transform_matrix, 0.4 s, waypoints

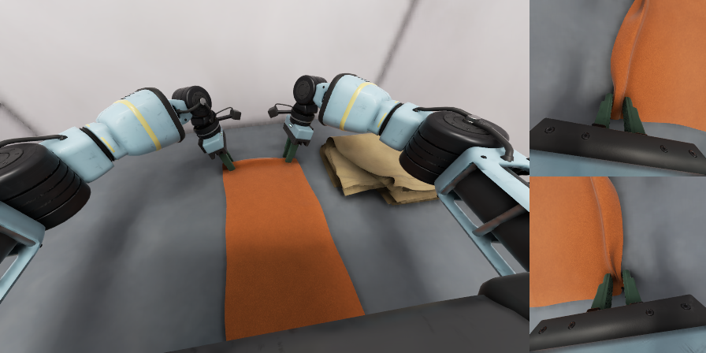R 647 -149 836, -14 24 -96, 99 7 -13, 19. L 636 41 837, -10 -31 -95, -99 -7 13, 19. Base. Head -8 48. Camera 216 -11 1232, 66 -9 -74, -14 -99 0
right matrix: -0.037 0.989 -0.142 0.647 0.969 0.070 0.239 -0.149 0.246 -0.128 -0.961 0.836; gripper: 0.019
left matrix: 0.106 -0.989 -0.100 0.636 -0.948 -0.071 -0.310 0.041 0.299 0.127 -0.946 0.837; gripper: 0.019
base: 0.000 0.000 0.000
head: -0.139 0.838

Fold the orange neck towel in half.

right gripper: 0.018
